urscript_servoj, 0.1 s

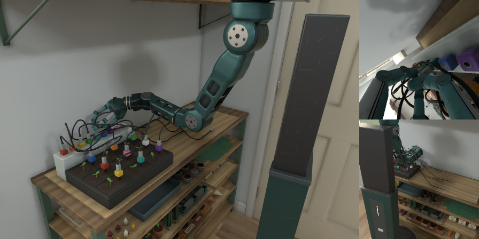R joints 11 20 79 73 -46 153, 627 95 1013, 35 77 -53, -88 7 -47, 13, tips 0 -11 148, -11 -6 132, -19 11 152. Torso joints 774. Base. Camera -101 779 1476, 41 -82 -41, -89 -46 3
servoj([0.1900, 0.3422, 1.3763, 1.2720, -0.8068, 2.6721])
rq_move(232)
set_thumb([0.000, -0.011, 0.148])
set_index([-0.011, -0.006, 0.132])
set_middle([-0.019, 0.011, 0.152])
set_torso([0.774])
set_base([0.000, 0.000, 0.0000])

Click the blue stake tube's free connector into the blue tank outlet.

servoj([0.2060, 0.3105, 1.4537, 1.2380, -0.8126, 2.6838])
set_thumb([0.000, -0.012, 0.147])
set_index([-0.010, -0.007, 0.131])
set_base([0.000, 0.000, -0.0003])
